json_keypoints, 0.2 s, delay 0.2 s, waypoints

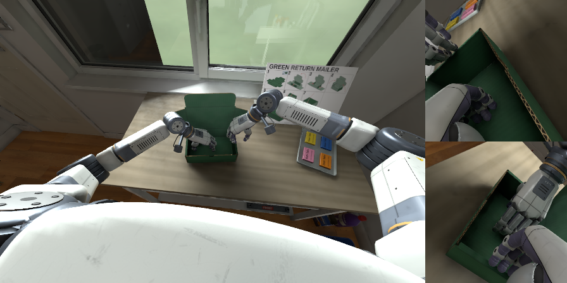R 495 -49 836, 3 -16 -99, -19 97 -17, 31, tips 15 24 124, 21 70 125, 4 70 125, -13 70 122, -28 73 109. L 462 119 757, 4 3 -100, -21 98 2, 70, tips 14 -7 125, 20 -98 124, 5 -86 124, -12 -91 121, -27 -92 108. Base. Head 10 57. Camera 115 11 1376, 54 9 -84, 17 -99 0
{"right": {"points": [490.8, -28.9, 954.1, 499.7, -73.0, 840.0, 489.9, -24.1, 831.5], "thumb": [15.4, 24.1, 124.2], "index": [21.3, 69.5, 125.1], "middle": [3.8, 70.0, 125.4], "ring": [-12.6, 70.1, 121.6], "little": [-27.7, 72.5, 109.0]}, "left": {"points": [457.3, 115.8, 876.4, 452.4, 163.2, 757.4, 471.1, 75.3, 755.6], "thumb": [14.5, -7.0, 124.9], "index": [20.3, -97.5, 124.0], "middle": [4.6, -86.2, 123.9], "ring": [-12.4, -90.9, 121.4], "little": [-27.4, -92.3, 108.1]}, "base": [0.0, 0.0, 0.000], "head": [0.172, 0.995]}

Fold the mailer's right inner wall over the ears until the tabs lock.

{"right": {"points": [494.7, -34.2, 931.4, 502.7, -77.4, 816.7, 492.6, -27.2, 808.9], "thumb": [15.5, 24.1, 123.8], "index": [21.2, 69.8, 124.8], "middle": [3.8, 70.5, 125.0], "ring": [-12.2, 69.8, 121.6], "little": [-27.9, 72.3, 108.9]}, "left": {"points": [458.1, 118.0, 861.3, 450.9, 168.9, 743.8, 469.8, 80.8, 739.1], "thumb": [15.5, -4.4, 124.9], "index": [20.5, -90.0, 125.2], "middle": [3.9, -88.9, 125.6], "ring": [-12.3, -90.9, 122.1], "little": [-27.4, -93.2, 107.9]}, "base": [0.0, -0.3, -0.001], "head": [0.174, 0.993]}
